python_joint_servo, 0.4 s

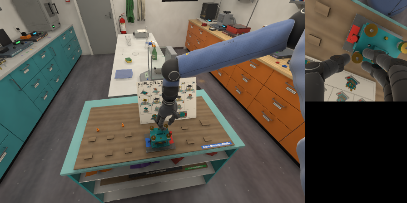R joints 106 33 -116 124 -69 1 63, 608 -121 139, 1 0 -100, -44 90 -1, 24, tips 0 -24 177, 15 23 178, -15 23 178. Torso joints 771. Base. Head -4 42. Camera 141 -11 753, 74 -4 -67, -6 -100 0
arm.servo_j([1.853, 0.570, -2.028, 2.167, -1.198, 0.019, 1.092])
arm.gripper.move(0.024)
arm.move_thumb(0.000, -0.024, 0.177)
arm.move_index(0.015, 0.023, 0.178)
arm.move_middle(-0.015, 0.023, 0.178)
torso.move(0.771)
base.move(0.000, 0.000, 0.000)
head.move(-0.063, 0.733)

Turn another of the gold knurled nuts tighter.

arm.servo_j([1.878, 0.557, -2.063, 2.168, -1.162, 0.025, 0.328])
arm.move_index(0.015, 0.023, 0.179)
arm.move_middle(-0.015, 0.023, 0.179)
torso.move(0.772)
head.move(-0.066, 0.733)
